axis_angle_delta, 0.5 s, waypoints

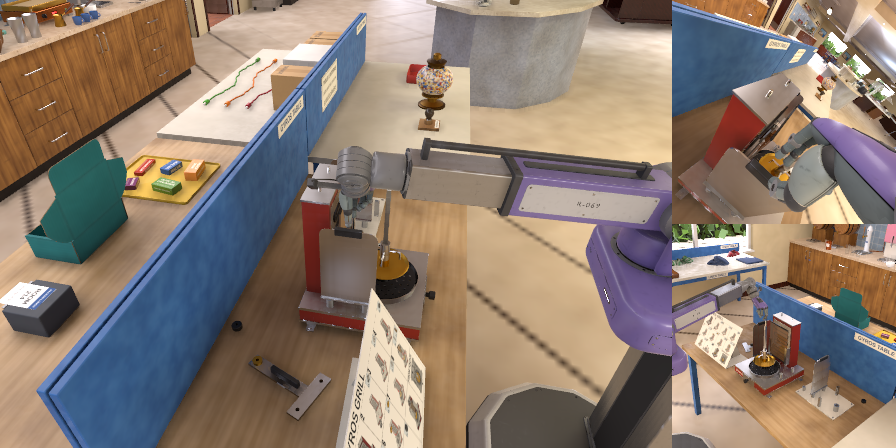R 718 11 378, 1 0 -100, 10 -99 0, 24, tips 15 28 122, 24 68 123, 6 67 123, -8 31 76, -18 32 69. Base. Camera 549 905 1021, 18 -79 -59, -98 -22 -1

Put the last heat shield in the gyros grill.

position: -0.6 -8.0 2.2; rotation: -0.03 0.06 1.00 33.0; gripper: 2.3; thumb: 0.0 0.0 0.0; index: 0.0 -0.1 0.0; middle: 0.0 -0.1 0.0; ring: 0.0 0.0 0.1; little: 0.1 0.0 0.2
